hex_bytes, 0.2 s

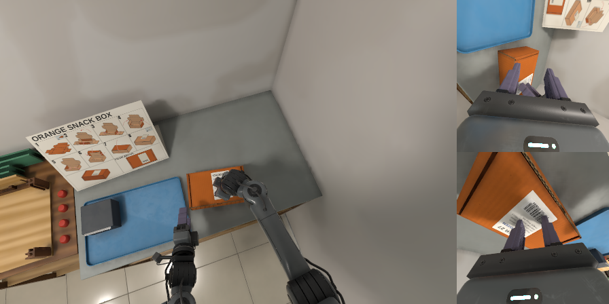R -33 893 202, -25 96 13, -37 3 -93, 36. L -156 825 84, -12 53 84, -8 -85 52, 50. Base. Head 12 68. Camera 978, 0 93 38, 100 0 0

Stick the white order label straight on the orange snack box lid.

7D57FA73D8008008009E78088018008008008000A2800800800800800
